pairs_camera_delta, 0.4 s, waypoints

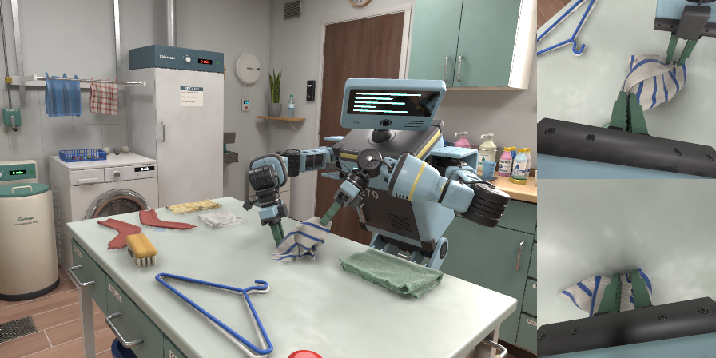R 38 195 1194, 27 96 10, 30 -18 94, 17. L 159 118 1088, -63 78 -7, 11 17 98, 3. Base. Camera 1300, 3 -98 -20

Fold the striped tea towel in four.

R: position x=-2 y=+5 z=-7 rotation rx=+0.4 ry=+0.0 rz=+0.2 grip=-11 | L: position x=+0 y=+0 z=+0 rotation rx=+0.2 ry=-0.3 rz=-0.3 grip=-3 | base forward=+0 left=+0 turn_left=+0.0
